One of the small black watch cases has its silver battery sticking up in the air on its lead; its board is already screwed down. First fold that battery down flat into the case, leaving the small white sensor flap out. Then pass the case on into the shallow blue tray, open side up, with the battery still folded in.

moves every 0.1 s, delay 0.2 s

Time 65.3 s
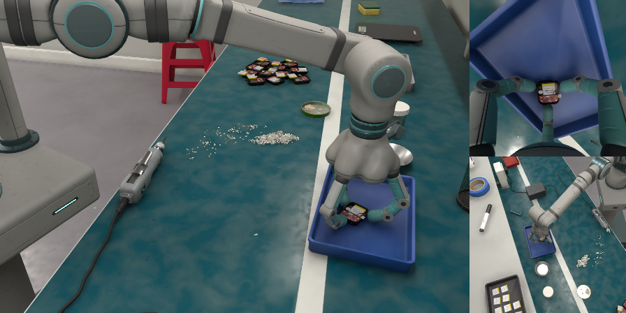C532 R553632413500600500520500402052t500464666i532518664m470518663e448541414

R499489500500500499500t500499500
R499483500500500498500t500501499i501500502m498501503
R497479500501500495500
R495480500501500492500t500501499i500500501m499500502
R494481499502500489500
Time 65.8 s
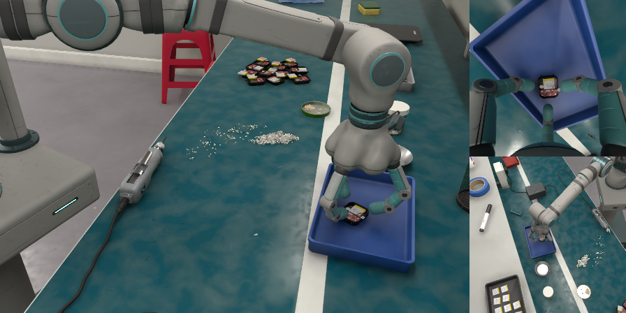C532 R552625413506600501520500402055t500463666i533518666m468519665e444535413

R492485500502499488500
R491486499502499487500e467468495
R491487500502500486500e466468495
R491486499502500485500
R490486499502500485500
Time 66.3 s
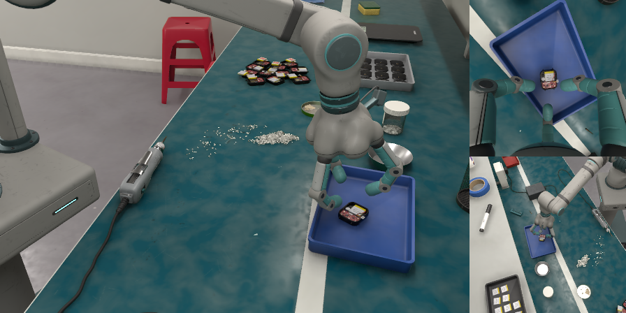C532 R549617412527596504520499402054t500463666i532518666m468519665e427519411

R490486499503500484500
R490486500503500484500
R489485500503500483500
R489485500503499483500
R490486499502499483500
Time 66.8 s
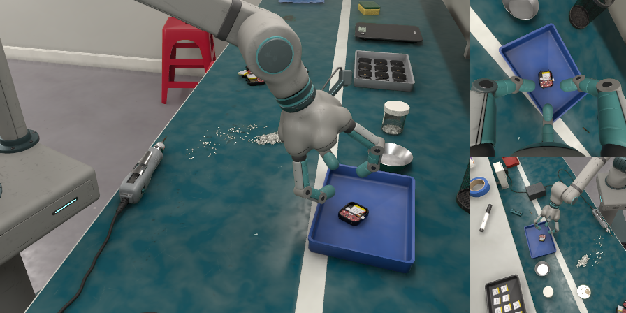C532 R544608412558581509520497402054t500463666i532518666m468519665e406511407

R491487499502500485500
R492489500502500488500
R495492500502500492500
R497496500501500495500
hold
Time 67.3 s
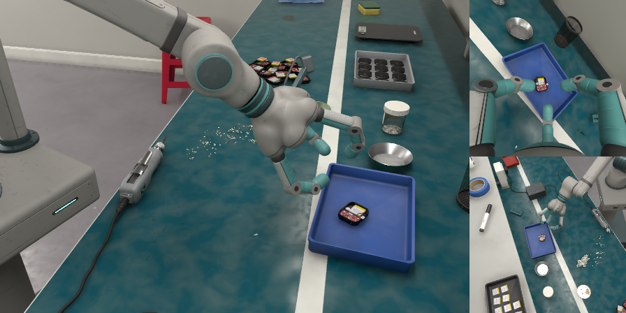C532 R540602412575566512519496402054t500463666i532518666m468519665e392509405

hold
hold
hold
hold
hold
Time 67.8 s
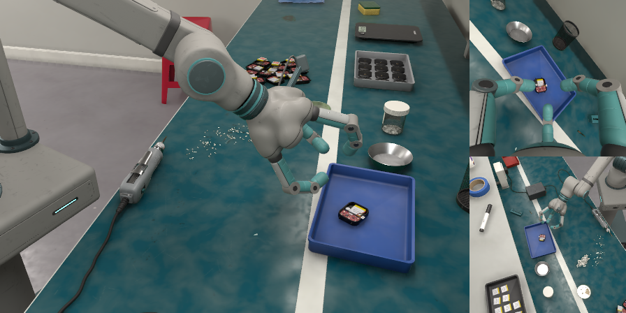C532 R540602412575565512519496402054t500463666i532518666m468519665e391509405

hold
hold
hold
hold
hold
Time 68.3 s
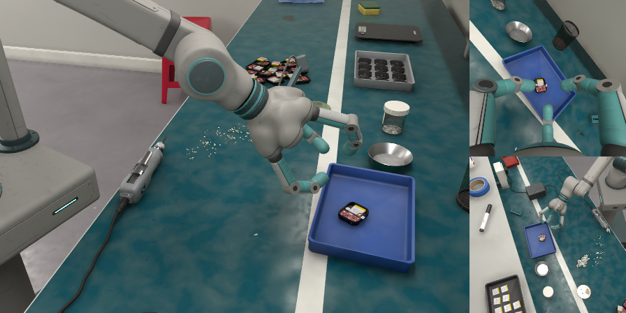C532 R540602412575565512519496402054t500463666i532518666m468519665e391509405

done
